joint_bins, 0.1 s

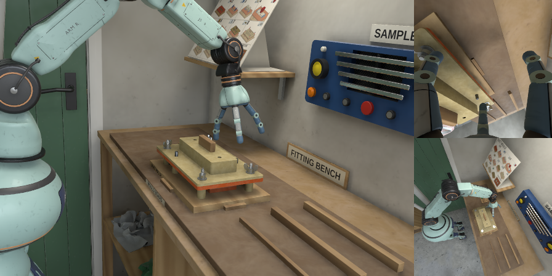R joints 0 34 85 -17 48 69, 588 -52 135, 13 -22 -97, 52 -82 26, 142, tips 0 -82 146, 71 41 147, -71 41 147. Torso joints 291. Base. Camera -24 -1071 475, 43 86 -29, 90 -43 6

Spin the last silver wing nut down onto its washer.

129 127 130 128 127 128 255 128 128 128 128 128 128 128 128 128 128 128 128 128
